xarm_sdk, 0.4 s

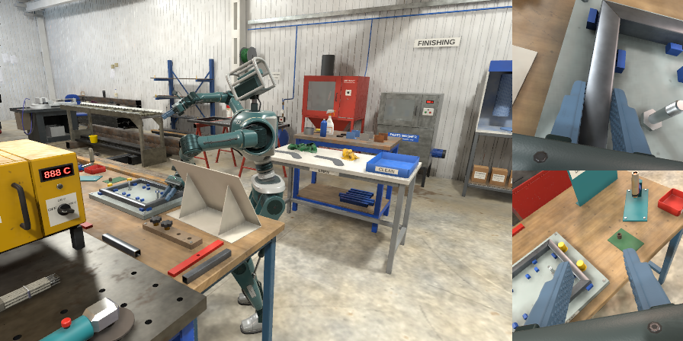R 532 -283 396, 84 18 -52, 21 -98 0, 49. L 493 167 47, 54 57 -61, 73 -69 0, 24. Base. Camera 278 1662 619, -15 -95 -28, -99 15 2
right.set_servo_cartesian([532.5, -283.3, 395.7, 179.5, -58.8, 12.5])
right.set_gripper_position(377)
left.set_servo_cartesian([493.5, 167.1, 46.9, 179.6, -52.1, 47.1])
left.set_gripper_position(188)
base.move(0.0, 0.0, 0.0)

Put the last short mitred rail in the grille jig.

right.set_servo_cartesian([532.9, -283.6, 395.4, 179.5, -58.8, 12.5])
left.set_servo_cartesian([493.5, 167.1, 44.8, 180.1, -52.4, 46.6])
left.set_gripper_position(273)
